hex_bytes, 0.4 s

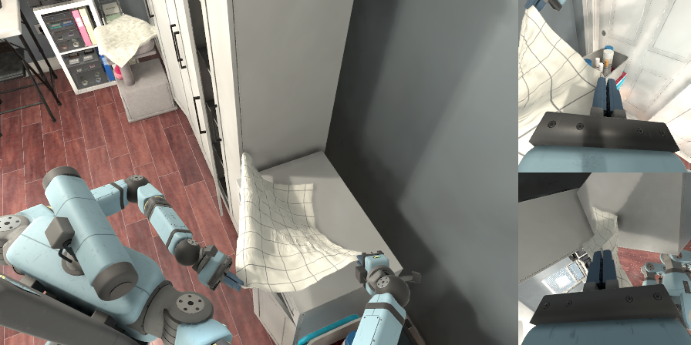R 279 987 449, -11 64 76, 9 77 -64, 2. L -71 1035 399, 85 10 -52, -53 10 -84, 2. Camera 2162, -1 79 61, 100 1 0

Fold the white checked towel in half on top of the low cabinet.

8008027FD800800800FFF7C87887C18547B283AFFA
